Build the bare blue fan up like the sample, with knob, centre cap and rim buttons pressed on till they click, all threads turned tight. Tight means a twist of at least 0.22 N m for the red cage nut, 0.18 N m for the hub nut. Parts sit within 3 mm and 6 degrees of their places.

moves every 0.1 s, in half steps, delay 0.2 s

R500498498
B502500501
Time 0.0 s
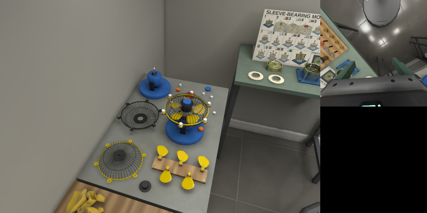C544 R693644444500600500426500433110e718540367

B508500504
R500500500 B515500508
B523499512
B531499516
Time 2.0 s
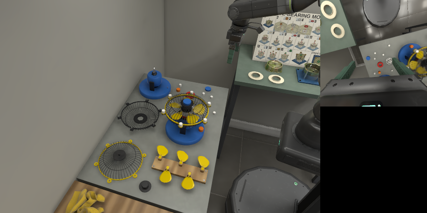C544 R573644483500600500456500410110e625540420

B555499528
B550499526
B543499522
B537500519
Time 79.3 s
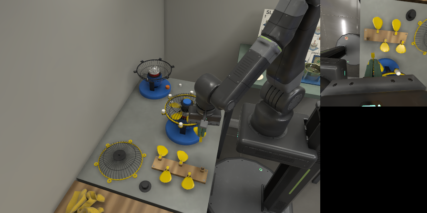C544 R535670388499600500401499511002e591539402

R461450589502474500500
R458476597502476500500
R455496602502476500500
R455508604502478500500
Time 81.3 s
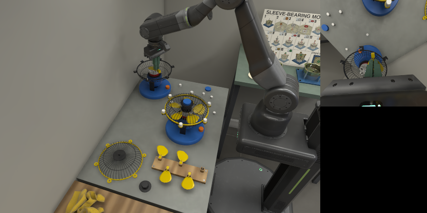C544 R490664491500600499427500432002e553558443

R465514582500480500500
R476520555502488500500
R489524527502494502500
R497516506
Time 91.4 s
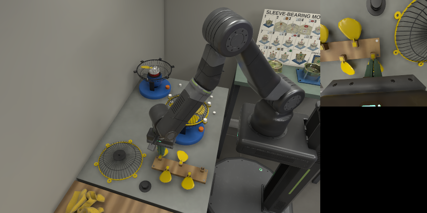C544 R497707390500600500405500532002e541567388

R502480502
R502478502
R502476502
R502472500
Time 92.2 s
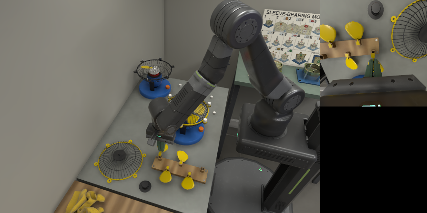C544 R496698389500600500405500532002e546562390

R488410523500516500500
R494418553500522500500
R502426574500526500500
R505430584500528500500
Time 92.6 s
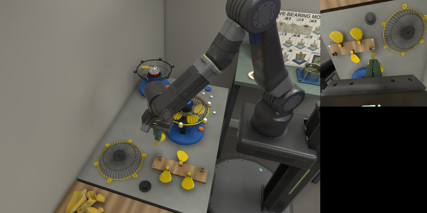C544 R493677393500600500409500541002e558552397

R505432586500528500500
R504436588502528500500
R504442592502530500500
R504456596500530500500
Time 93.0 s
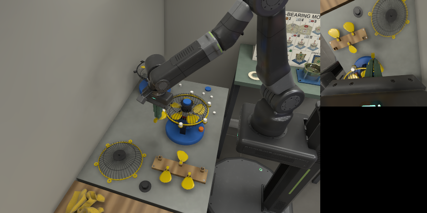C544 R494665409499600499418500557002e565548404

R505468602500530500500
R506486606502530500500
R506500608502530500500
R506510606500530500500
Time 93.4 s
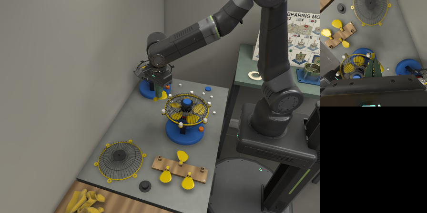C544 R494656430500600500432500574002e569545413

R506514606500528500500
R506516606502528500500
R506516606502528500500
R506516606502528500500
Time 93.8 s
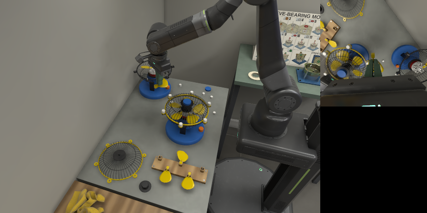C544 R495659455500600500452500588002e565547424

R506516606500528500500
R506516606500528500500
R506516606502528500500
R504516606502528500500
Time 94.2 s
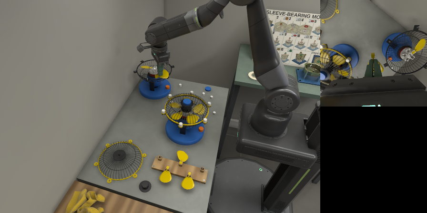C544 R496663478500600499471501596002e560552436

R503516604502528502500
R505516598500528502500
R505516586500524500500
R504522556502516500500
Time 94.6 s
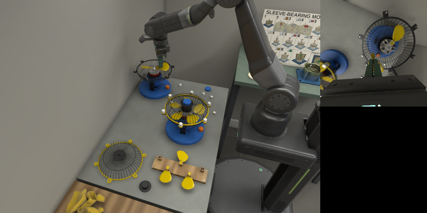C544 R496666500500600500492500600002e555559448

R503524526
R501516506
R500504500500500500500
hold
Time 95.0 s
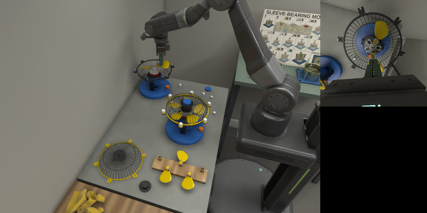C544 R497671509500600500499500600002e553563453

R502498498
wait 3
R500498496
hold
hold
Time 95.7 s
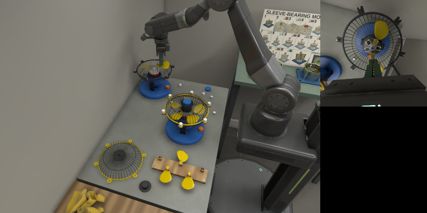C544 R497671509500600500499500600002e553563453

hold
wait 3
R502508500500502500500
R502518500498504502500
R502520500
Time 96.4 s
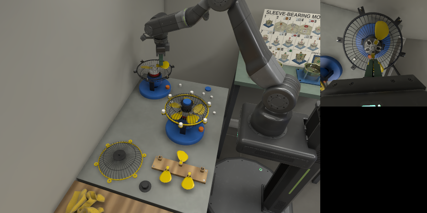C544 R497672509500600500500500600002e552563453

R502514498500500500500
R502506498
hold
hold
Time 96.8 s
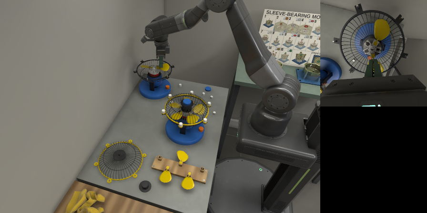C544 R497675509500600499501501600002e551564454

R502494498
R502488498
hold
R502494498
hold
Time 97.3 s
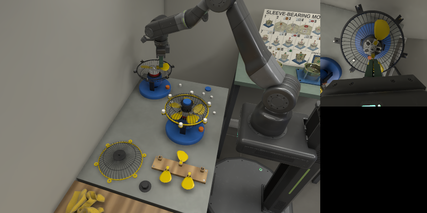C544 R497674509500600499501501600002e552564454

hold
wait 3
R502502498
R502504498502502502500
R502508496
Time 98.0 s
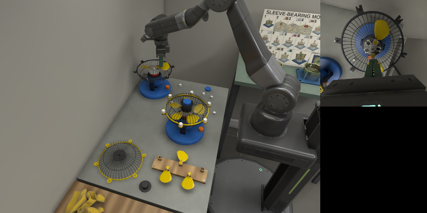C544 R497674509500600499501501600002e552564454

R502508498
hold
hold
R502498498
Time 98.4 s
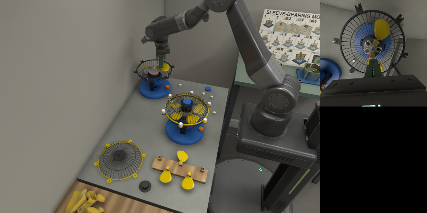C544 R497675509499600500502500600002e552564454

hold
hold
R500508498500500498500
R500516498500500496500
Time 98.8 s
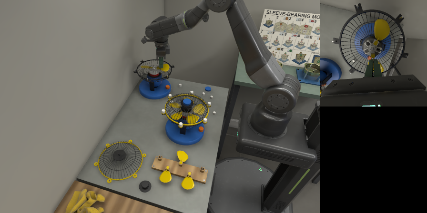C544 R497675508499600500502500600002e552564454

R500514498
hold
hold
R504498498500500500511
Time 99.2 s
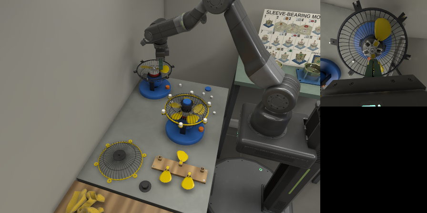C544 R496678508501600500501500600002e550566455

R502498498
hold
hold
hold
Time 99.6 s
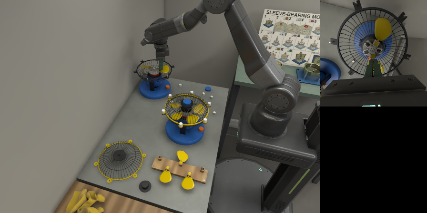C544 R496678508501600500501500600013e550566455

hold
R502482498
R504468496500498500500
R504460481500494500500
R508462461500490500500
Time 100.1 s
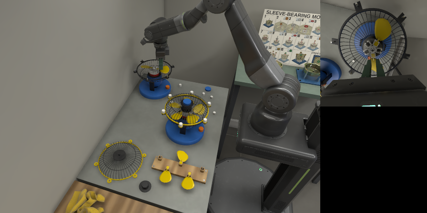C544 R497675508501600500501500600013e551564454

R512470430500484500500
R516480406500478500500
R516486394500474500500
R518488391500472500500
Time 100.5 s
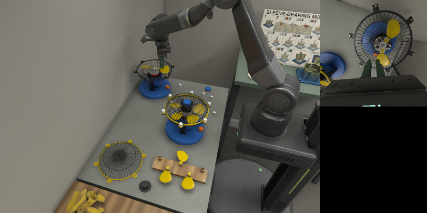C544 R498669498501600500492500600013e555559448

R518488391500472500500
R518486391500474500500
R518486391500474500500
R520486391498474500500
